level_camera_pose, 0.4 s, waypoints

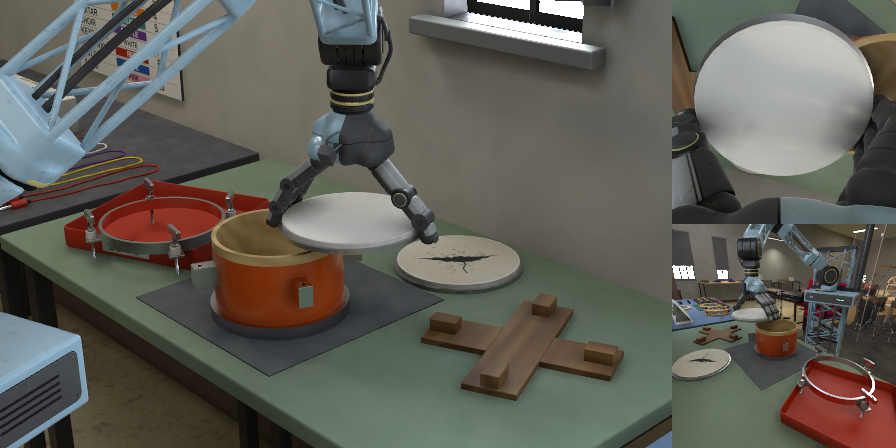R 8 603 1482, -2 100 1, -90 -2 43, 152, tips 0 -115 161, 30 110 165, 0 115 163, -30 111 164. Camera 1555, -1 37 93, 100 3 0
R502651620498600501410498543152t500500500i500500500m500500500r500500500

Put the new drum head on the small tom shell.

R499651622498600501408498539152t500515509i500491505m500493504r500492505
